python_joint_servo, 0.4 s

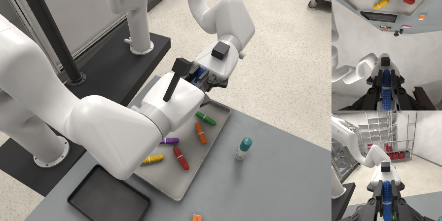R joints -21 -6 22 133 96 80 -122, 507 -93 1099, 19 98 -5, 98 -20 -9, 17. L joints 34 19 -16 112 97 84 56, 506 -72 1048, -16 -99 -6, 98 -15 -10, 17. Camera 613 -440 1465, -29 51 -81, 89 45 -3
right.servo_j([-0.370, -0.113, 0.380, 2.325, 1.683, 1.405, -2.127])
right.gripper.move(0.017)
left.servo_j([0.591, 0.325, -0.284, 1.952, 1.699, 1.467, 0.982])
left.gripper.move(0.017)

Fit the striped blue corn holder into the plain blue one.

right.servo_j([-0.373, -0.112, 0.377, 2.332, 1.671, 1.403, -2.124])
right.gripper.move(0.000)
left.servo_j([0.591, 0.349, -0.282, 1.949, 1.712, 1.489, 0.988])
left.gripper.move(0.000)
